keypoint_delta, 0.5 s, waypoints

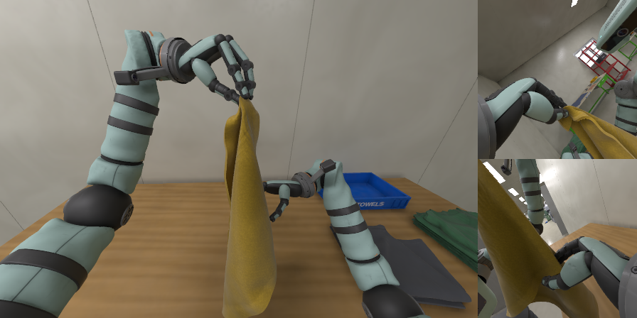R 52 252 267, -53 30 -80, -83 0 55, 37, tips 13 14 105, 17 64 105, 4 65 105. L 6 12 245, 64 71 -31, -64 71 31, 0, tips 14 -30 105, 19 -42 105, 4 -41 106. Base. Head 0 18. Camera 606, 0 42 91, 100 0 0

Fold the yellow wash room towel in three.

R500500500506501497498501501t500500500i500500500m500500500 L501500500t503469485i496522488m500511493 B500500500
